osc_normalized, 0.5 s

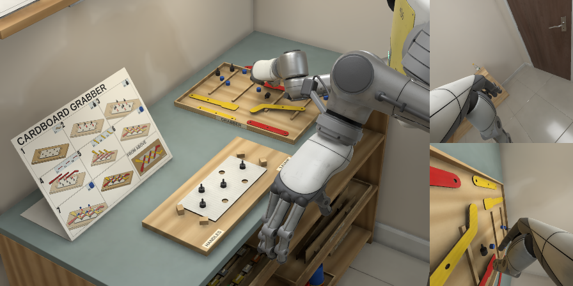R 404 -626 54, -14 -68 -72, 97 -23 2, 10, tips 16 32 134, 17 69 136, 7 47 81, -11 43 71. L 325 507 480, 0 0 -100, -64 -76 0, 104, tips 9 10 133, 25 -112 135, 6 -113 135, -11 -113 131. Base. Camera 345 1254 1159, 10 -81 -58, -99 -10 -4

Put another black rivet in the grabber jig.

[0.002, 0.000, -0.060, -0.104, -0.006, -0.092, 0.81, 0.000, 0.000, 0.000, 0.000, 0.000, 0.000, 0.000, 0.000, 0.000, 0.000, 0.000, 0.000, 0.001, 0.003, -0.002, 0.000, 0.000, 0.000, -1.00, 0.000, 0.000, 0.000, 0.000, 0.000, 0.000, 0.000, 0.000, 0.000, 0.000, 0.000, 0.000, 0.000, 0.000, 0.000]
